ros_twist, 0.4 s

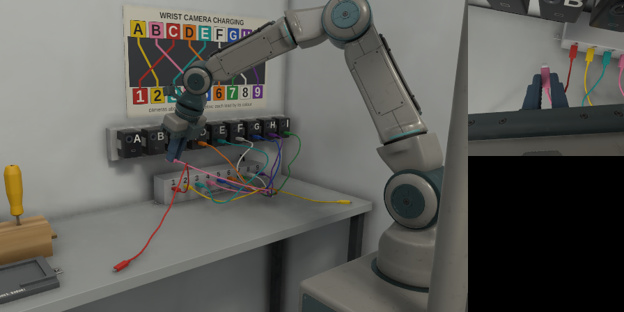R 603 247 166, 41 10 -91, 28 -96 2, 12. Camera -347 766 401, 78 -59 -21, -60 -80 2

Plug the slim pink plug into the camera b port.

twist: {linear: {x: 0.091, y: 0.003, z: 0.045}, angular: {x: 0.01, y: -0.02, z: -0.48}}
gripper: {position: 0.000}
